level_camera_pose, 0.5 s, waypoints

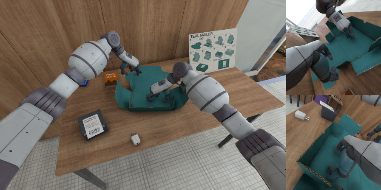R 91 634 530, 0 100 1, -100 0 -1, 37, tips 23 19 142, 23 98 143, 9 54 93. L -80 546 678, -9 99 8, -100 -9 -1, 17, tips 24 -32 133, 26 -84 136, 9 -55 93. Base. Head 2 48. Camera 1450, 0 74 67, 100 0 0
R523659383500600501400500499037t500500500i500500500m500500500 L480636420491599508400491499017t500500500i500500500m500500500 B500500500 E500500

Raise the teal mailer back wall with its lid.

R523664382500600501400500499037i500499500 L480651420491599510400491499018m500500499
